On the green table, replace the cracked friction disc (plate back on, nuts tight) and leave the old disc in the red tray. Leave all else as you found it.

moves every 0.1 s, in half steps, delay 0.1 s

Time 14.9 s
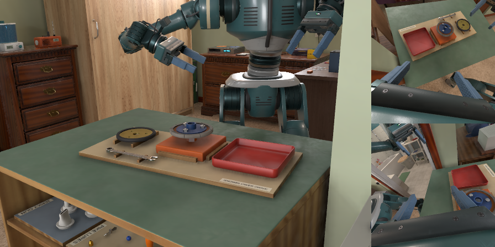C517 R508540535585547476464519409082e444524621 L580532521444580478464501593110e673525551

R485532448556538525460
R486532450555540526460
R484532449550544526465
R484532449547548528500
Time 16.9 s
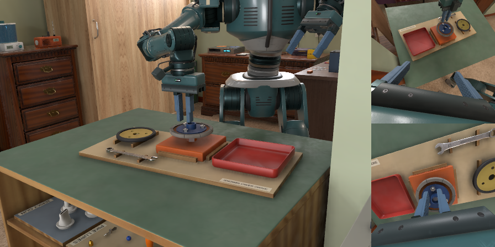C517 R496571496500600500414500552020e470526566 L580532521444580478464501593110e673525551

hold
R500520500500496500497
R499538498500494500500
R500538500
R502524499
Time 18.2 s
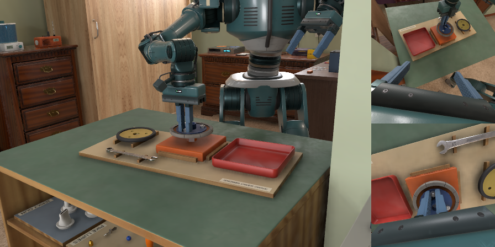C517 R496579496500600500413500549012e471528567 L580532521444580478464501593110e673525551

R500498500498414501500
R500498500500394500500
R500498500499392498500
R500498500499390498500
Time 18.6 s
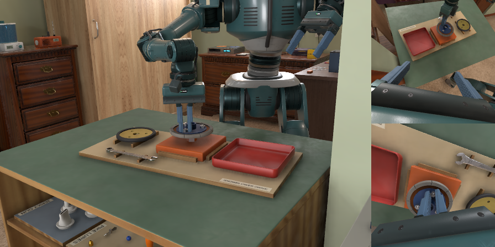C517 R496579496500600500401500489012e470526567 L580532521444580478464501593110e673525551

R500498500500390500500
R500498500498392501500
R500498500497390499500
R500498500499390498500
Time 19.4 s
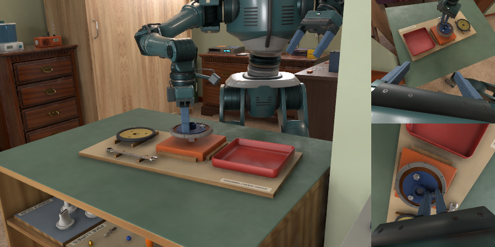C517 R496579496500600500518500402012e468521566 L580532521444580478464501593110e673525551

R499498498500392500500
R499498498500392500500
R499498498499390498500
R499498498497390499500
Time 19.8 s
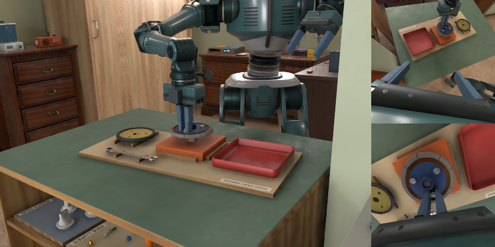C517 R496579496500600500584500445012e467519566 L580532521444580478464501593110e673525551

R501498497497398499500
R501498497498436501500
hold
hold
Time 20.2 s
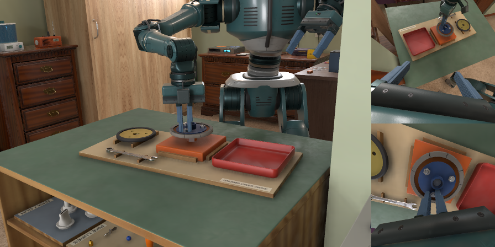C517 R496579496500600500600500501012e467518565 L580532521444580478464501593110e673525551

hold
R499498498500500500510
R500498500500500500506
hold
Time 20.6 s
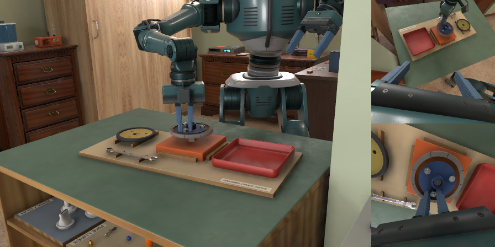C517 R495578496500600500600500502021e467518565 L580532521444580478464501593110e673525551

hold
hold
hold
hold
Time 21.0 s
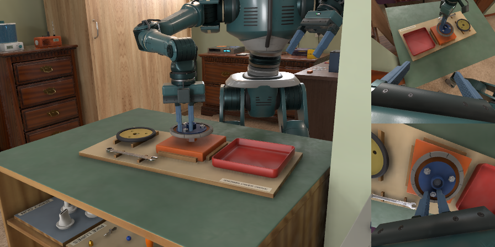C517 R496578496500600500600500502018e467518565 L580532521444580478464501593110e673525551

hold
R500492500500504500500
R500476500500512500500
R500472500500538500500
R500486500500574500500
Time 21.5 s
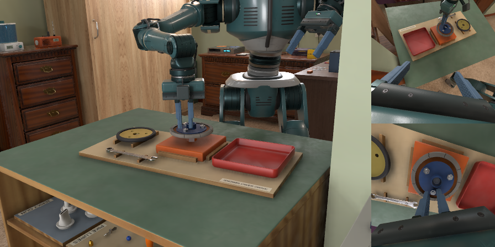C517 R496575496500600500600500494018e466517565 L580532521444580478464501593110e673525551

R500498500500598500500
R500500500502608499500e504516502
R502500499502608499500
R500502500500608500500
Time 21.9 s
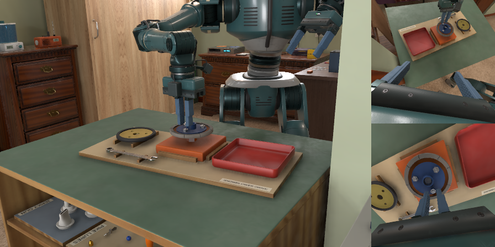C517 R496574496500600500571500429018e467518566 L580532521444580478464501593110e673525551

R500500500500608500500
R500500500500608500500
R500500500503608501500
R500500500503608501500
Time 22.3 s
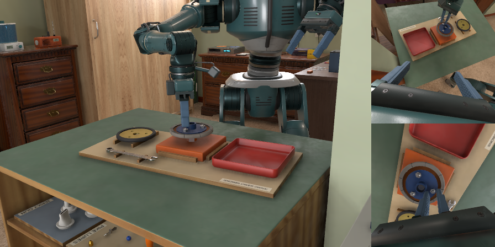C517 R496574496500600500498500400018e467520566 L580532521444580478464501593110e673525551

R500500500500608500500
R500502500500610500500
R500500500500608500500
R501500502500608500500
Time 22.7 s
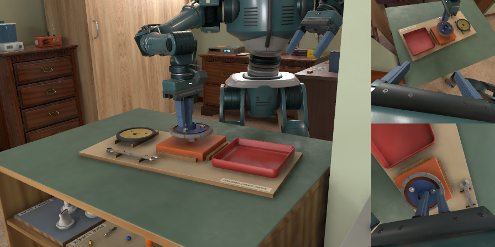C517 R496574496500600500426500433018e468522566 L580532521444580478464501593110e673525551

R500500500500608500500
R500500500502610499500
R500500500502608499500
R498502501503608501500e510518501
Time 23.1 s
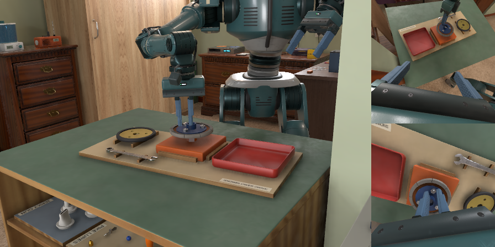C517 R496574496500600500400500508018e468524566 L580532521444580478464501593110e673525551

R500500500501608502500
R500502500501608502500
R500508500500588500500
R500524500500552500500
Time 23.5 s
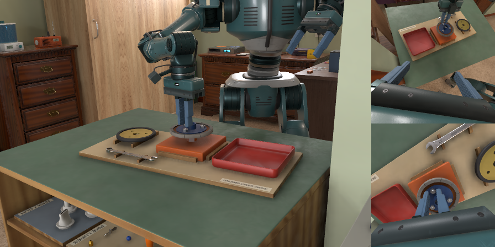C517 R496574496500600500435500576018e470527567 L580532521444580478464501593110e673525551

R500526500500524500500
R500514500
hold
R500500500
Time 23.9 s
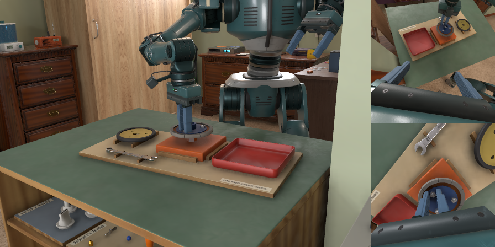C517 R496578496500600500449500586018e471530567 L580532521444580478464501593110e673525551

R500500500500500500489
hold
hold
hold
R500500500500474500500
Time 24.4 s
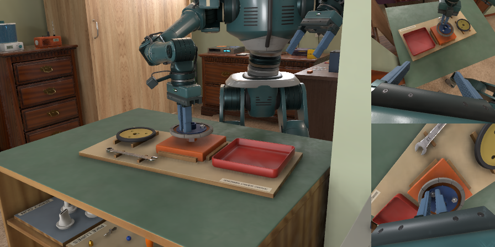C517 R496578496500600500449500586012e471530567 L580532521444580478464500593110e673525551

R500500500500430500500
R500500500500398500500
R500500500500390500500
R500500500498390501500
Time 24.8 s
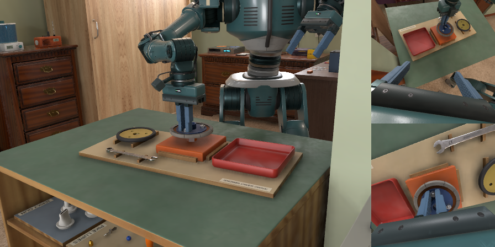C517 R496578496500600500412500547012e470528567 L580532521444580478464501593110e673525551

R500500500498388501500
R500500500500386500500
R500498500499388498500
R500498500499388498500
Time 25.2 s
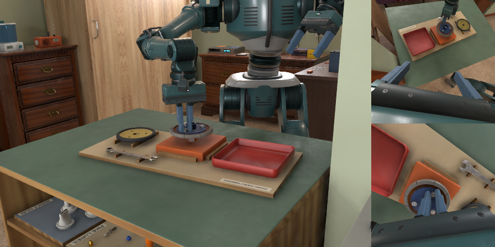C517 R496578496500600500406500466012e469525566 L580532521444580478464501593110e673525551

R500498500500388500500
R498498501498388501500
R498498501497388499500
R500498500500388500500
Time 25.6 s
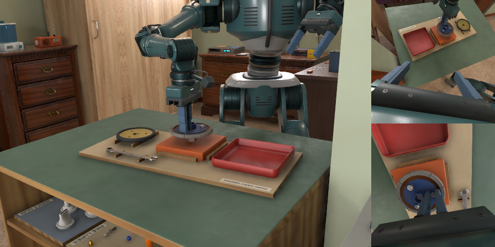C517 R496578496500600500462500407012e468522566 L580532521444580478464500593110e673525551

R500498500500388500500
R500498500498388501500
R500498500498386501500
R499498498500386500500
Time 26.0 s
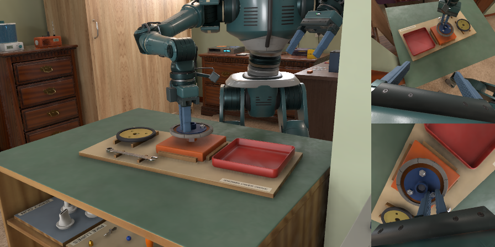C517 R496578496500600500543500410012e467520566 L580532521444580478464500593110e673525551

R499498498500388500500
R499498498498390501500
R499498498497388499500
R499498498497412499500
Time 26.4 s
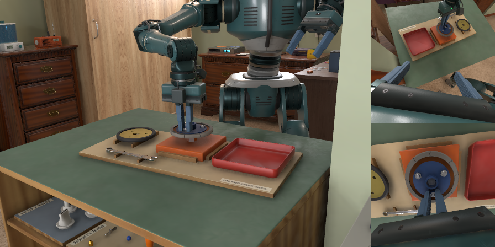C517 R496578496500600500596500472012e467518566 L580532521444580478464501593110e673525551

R499498498500458500500
hold
hold
R501498497498500501510
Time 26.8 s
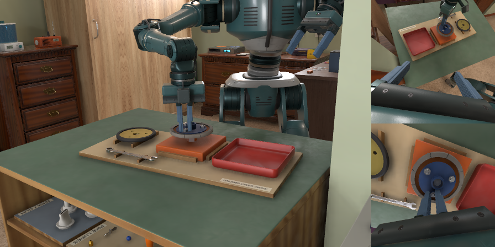C517 R496578497500600501600500501012e467517565 L580532521444580478464501593110e673525551

R499498498498500501506
hold
hold
R501498502500502500500
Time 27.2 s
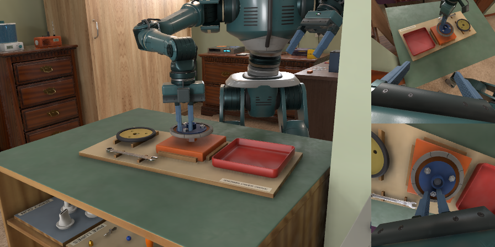C517 R495578496500600500600500502018e467517565 L580532521444580478464501593110e673525551

R501486502500508500500
R500474500500522500500
R500480500502556499500
R501494502502588499500
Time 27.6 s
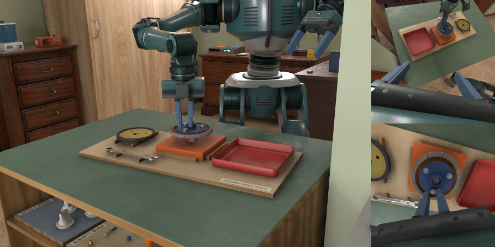C517 R495574496500600500599500489018e466516566 L580532521444580478464501593110e673525551

R500502500500604500500e503512501
R500500500500608500500
R501500502502608499500
R500500500502608499500
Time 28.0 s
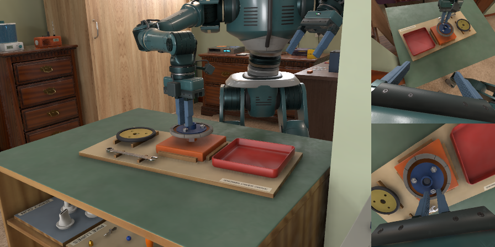C517 R496574496500600500563500422018e466518566 L580532521444580478464501593110e673525551

R500500500500608500500
R500500500500610500500
R500500500501608502500
R500500500503608501500
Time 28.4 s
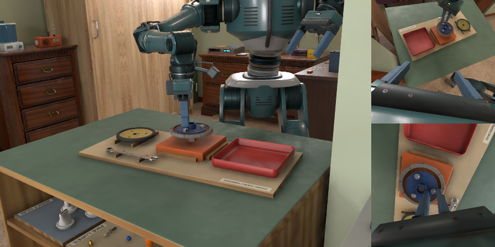C517 R496574496500600500487500401018e467519566 L580532521444580478464501593110e673525551

R500502500502608499500e505516501
R500502500500608500500
R500500500500608500500
R500500500500608500500
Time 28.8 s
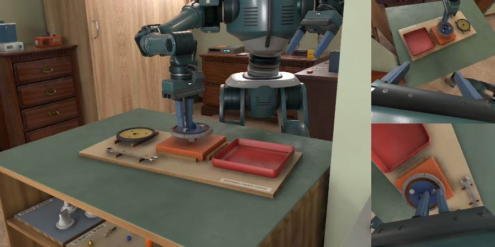C517 R496574496500600500420500441018e468522566 L580532521444580478464501593110e673525551

R500500500500608500500
R500500500503608501500
R500500500503608501500
R500500500500608500500
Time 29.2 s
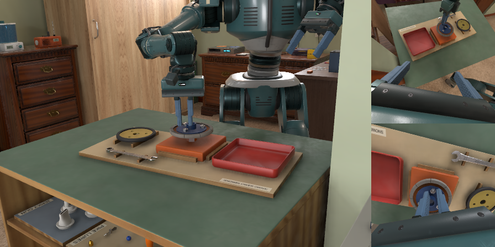C517 R496574496500600500402500517018e469524566 L580532521444580478464501593110e673525551

R500500500500608500500
R500504500501602502500
R501516502501572502500
R500526500500538500500
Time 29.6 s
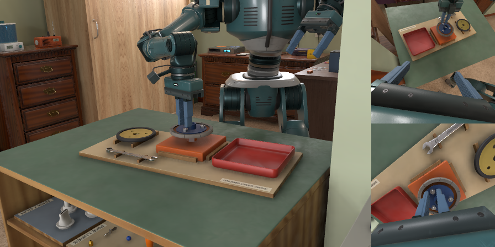C517 R496575496500600500440500580018e470526567 L580532521444580478464501593110e673525551

R498520501
hold
R500500500500500500500
R500500500500500500489
